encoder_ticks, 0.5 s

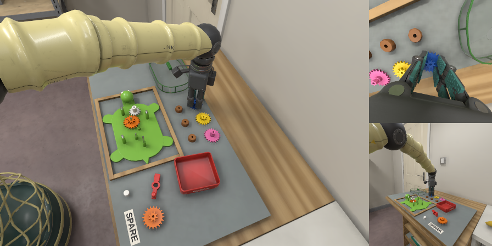R joints 122 7 23 58 -24 -68 59, 973 -154 39, 1 0 -100, 67 74 1, 25. Torso joints 462. Camera 668 -559 594, 32 49 -81, 88 -48 6
3437,2126,2306,2711,1770,1274,2717,25,462

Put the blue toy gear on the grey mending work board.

3445,2126,2306,2711,1773,1266,2718,24,462
